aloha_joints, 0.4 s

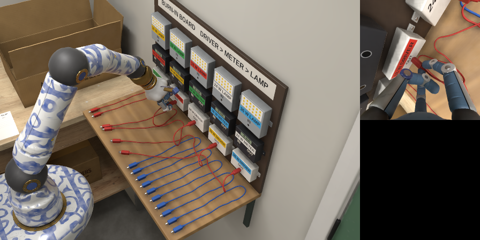R joints 2 26 27 106 -52 28 -119, 612 149 70, 54 0 -84, -84 0 -54, 19, tips 0 27 100, 9 9 144, -9 10 144. Torso joints 526. Base. Camera 25 -831 1053, 40 61 -68, 85 -53 2
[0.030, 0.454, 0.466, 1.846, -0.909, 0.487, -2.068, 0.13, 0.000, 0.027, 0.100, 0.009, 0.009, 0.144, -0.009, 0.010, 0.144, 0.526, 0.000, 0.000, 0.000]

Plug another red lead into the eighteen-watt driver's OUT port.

[0.025, 0.459, 0.457, 1.841, -0.921, 0.480, -2.059, 0.19, 0.000, 0.028, 0.100, 0.014, 0.012, 0.143, -0.015, 0.013, 0.143, 0.526, 0.000, 0.000, 0.000]
